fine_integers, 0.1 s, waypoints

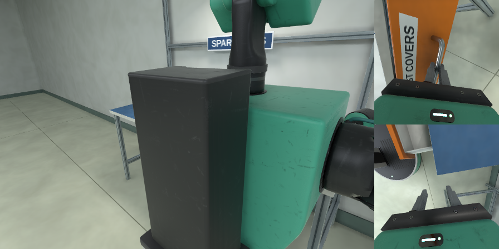R 481 -174 877, -1 0 -100, 100 -1 -1, 50. L 331 185 684, 82 0 -58, -58 0 -82, 12. Base. Camera -323 -200 1332, 67 66 -36, 69 -72 -5
48090,-17416,87722,-22269,-22078,144,4975,33102,18458,68354,-16470,16443,-8508,1172,0,0,0

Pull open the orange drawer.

48155,-17459,87674,-22274,-22080,175,4975,31957,18378,68387,-16523,16518,-8482,0,-79,-55,-1
